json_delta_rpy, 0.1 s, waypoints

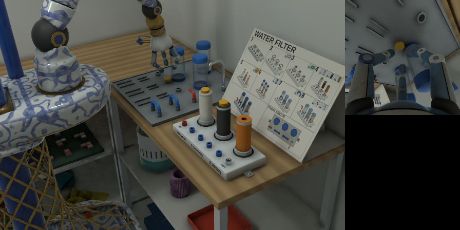R 498 106 85, 20 4 -98, 96 20 20, 39, tips 0 -28 146, 24 14 146, -24 14 147. Base. Camera -135 -1278 782, 36 77 -52, 89 -45 -6

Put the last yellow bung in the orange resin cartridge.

{"arm": {"position": {"x": 0.7, "y": 2.6, "z": -3.4}, "rotation": {"roll": 0.2, "pitch": -0.2, "yaw": 0.1}, "thumb": {"thumb_x": 0.0, "thumb_y": 0.3, "thumb_z": 0.5}, "index": {"index_x": -0.2, "index_y": 0.0, "index_z": 0.0}, "middle": {"middle_x": -0.3, "middle_y": 0.2, "middle_z": 0.5}}, "base": {"forward": -0.1, "left": 0.0, "turn_left": 0.0}}
